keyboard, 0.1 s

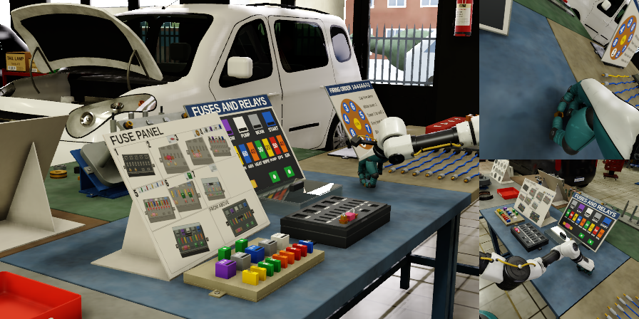R 390 460 1943, -2 100 7, -23 -8 97, 2, tips 18 33 106, 19 57 108, 6 43 72, -10 40 63, -22 39 58. Base. Camera 457, 0 19 98, 100 -1 0

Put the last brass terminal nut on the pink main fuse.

> r8 x2 thumb 0 -1 1 middle 0 0 -1 ring 0 0 -1
